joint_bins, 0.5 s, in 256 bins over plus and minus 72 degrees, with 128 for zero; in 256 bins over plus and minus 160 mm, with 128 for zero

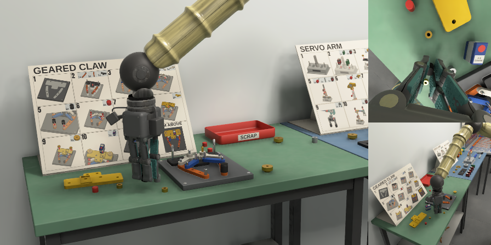R joints 114 1 39 77 -46 -53 40, 835 82 803, 0 0 -100, 16 -99 0, 12. Torso joints 567. Base. Camera 55 869 1188, 62 -74 -24, -77 -63 -4

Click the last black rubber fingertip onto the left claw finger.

143 140 125 154 125 135 136 14 128 128 128 128
